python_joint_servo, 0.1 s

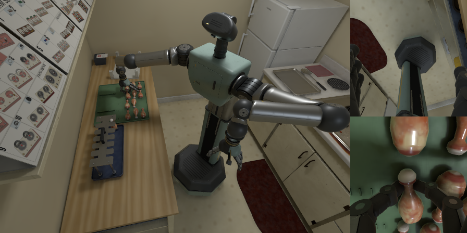R joints 81 39 122 64 63 7 7, 288 -726 33, -4 1 -100, -92 39 4, 8, tips 0 -14 145, 23 96 135, 0 12 146, -23 97 134. L joints 156 67 -140 138 -84 24 -90, 355 339 332, 0 1 -100, 48 -88 -1, 126, tips 0 76 145, 23 -74 147, 0 -74 147, -23 -74 147. Torso joints 869. Base. Camera 830 501 1106, -46 -50 -74, -74 67 1
right.servo_j([1.415, 0.681, 2.132, 1.119, 1.104, 0.122, 0.114])
right.gripper.move(0.008)
right.move_thumb(0.000, -0.014, 0.145)
right.move_index(0.023, 0.096, 0.135)
right.move_middle(0.000, 0.012, 0.146)
right.move_ring(-0.023, 0.097, 0.134)
left.servo_j([2.721, 1.176, -2.444, 2.405, -1.458, 0.416, -1.568])
left.gripper.move(0.126)
left.move_thumb(0.000, 0.076, 0.145)
left.move_index(0.023, -0.074, 0.147)
left.move_middle(0.000, -0.074, 0.147)
left.move_ring(-0.023, -0.074, 0.147)
torso.move(0.869)
base.move(0.000, 0.000, 0.000)

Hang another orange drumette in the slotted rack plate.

right.servo_j([1.443, 0.685, 2.101, 1.129, 1.125, 0.133, 0.107])
right.gripper.move(0.000)
right.move_thumb(0.000, -0.012, 0.144)
right.move_index(0.023, 0.091, 0.138)
right.move_middle(0.000, 0.007, 0.145)
right.move_ring(-0.023, 0.096, 0.135)
